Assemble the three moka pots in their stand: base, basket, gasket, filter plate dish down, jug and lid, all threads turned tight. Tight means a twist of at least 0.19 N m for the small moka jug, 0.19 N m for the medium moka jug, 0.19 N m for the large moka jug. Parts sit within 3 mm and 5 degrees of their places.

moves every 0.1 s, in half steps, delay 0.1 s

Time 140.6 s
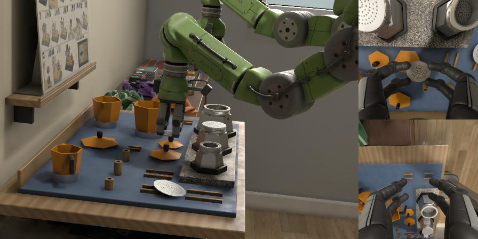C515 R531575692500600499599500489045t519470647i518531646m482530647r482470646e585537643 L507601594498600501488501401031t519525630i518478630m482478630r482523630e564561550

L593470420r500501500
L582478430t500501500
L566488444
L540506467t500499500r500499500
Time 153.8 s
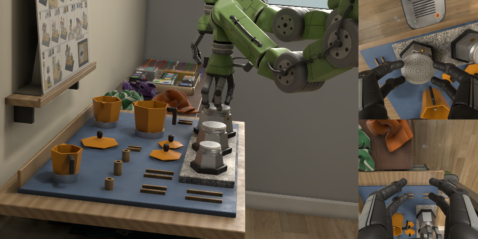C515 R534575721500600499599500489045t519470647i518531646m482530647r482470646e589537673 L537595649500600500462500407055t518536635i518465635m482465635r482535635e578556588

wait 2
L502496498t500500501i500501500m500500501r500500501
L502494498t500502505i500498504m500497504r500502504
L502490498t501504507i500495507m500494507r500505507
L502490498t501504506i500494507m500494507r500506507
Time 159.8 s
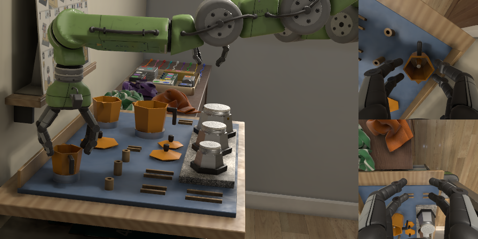C515 R534575721500600500599500489045t519470647i518531646m482530647r482470646e589537673 L448602557501600500406501465064t519540647i518460647m482460646r482540647e525527556

L504514500
hold
hold
hold
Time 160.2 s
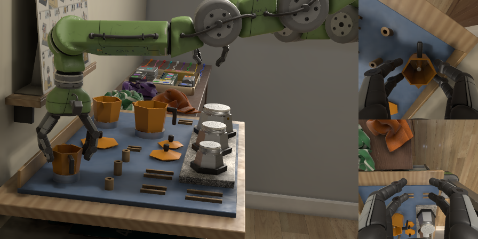C515 R534575721500600500599500489045t519470647i518531646m482530647r482470646e589537673 L448605558500600500406500465064t519540647i518460647m482460646r482540647e524527556

hold
Lt500497500i500503500m500503500r500497500
Lt500495500i500505500m500505500r500495500
Lt500495500
Lt500495500i500505500m500505500r500495500
Lt500495500i500505500m500505500r500495500
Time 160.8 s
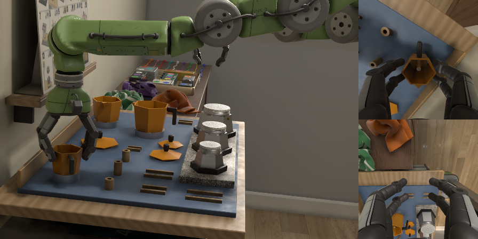C515 R534575721500600499599500489045t519470647i518531646m482530647r482470646e589537673 L448604558500600500406500465055t519535647i518464647m482464646r482536647e525527556

Lt500495500i500505500m500505500r500495500
Lt499500500i500506500m500505500r500494500
Lt500501500i500506500m500505500r500494500
L504498500i500500499m500505500r500498500
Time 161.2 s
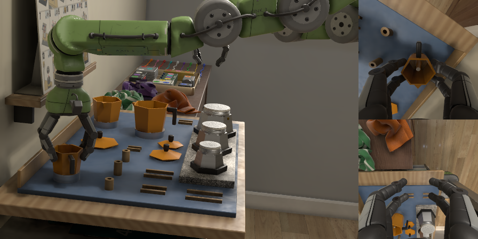C515 R534575721500600500599500489045t519470647i518531646m482530647r482470646e589537673 L448604557500600500406500465047t518533647i518469647m482470647r482530647e525527556

Lt500493499i500508498m500507499r500491498
Lt500482495i500525492m500523492r500475491
Lt500472490i500538484m500536484r500461483
Lt500471489i500541481m500540481r500459481
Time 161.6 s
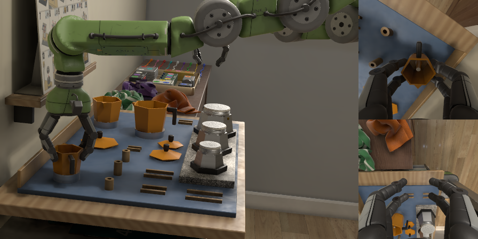C515 R534575721500600499599500489045t519470647i518531646m482530647r482470646e589537673 L448605558500600500406500465043t519530646i518471646m482472646r482528646e524527556

Lm500539482r500460482
Lt499473490
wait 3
L524486497
L548474498500496500500
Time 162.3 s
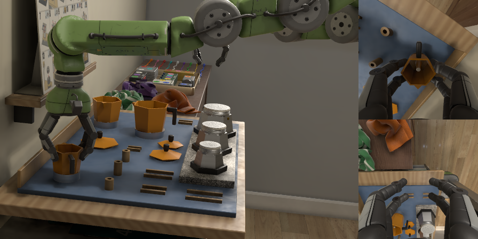C515 R534575721500600500599500489045t519470647i518531646m482530647r482470646e589537673 L448605558500600500406500465042t519529646i518471646m482473646r482528646e525527556

L577460505500486500500
L595448517500476500500
L612450527500464500500
L617458534500456498500
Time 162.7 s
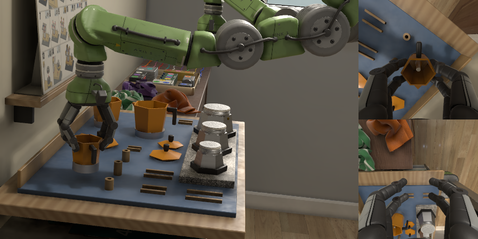C515 R534575721500600499599500489045t519470647i518531646m482530647r482470646e589537673 L461597559499600500410499457042t519529646i518471646m482473646r482528646e539539557

L617478538502454498500
L613496539502454498500
L601512532502458496500
L581516525500466496500
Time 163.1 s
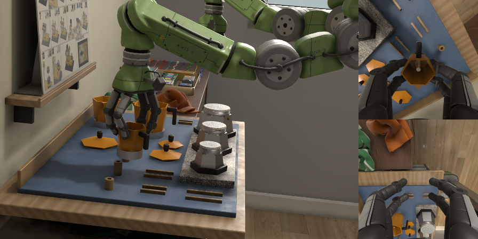C515 R534575721500600499599500489045t519470647i518531646m482530647r482470646e589537673 L485592566498600500428499431042t519529646i518471646m482473646r482528646e561549559

L558516517500476496500
L540512511500484498500
L521506506
hold
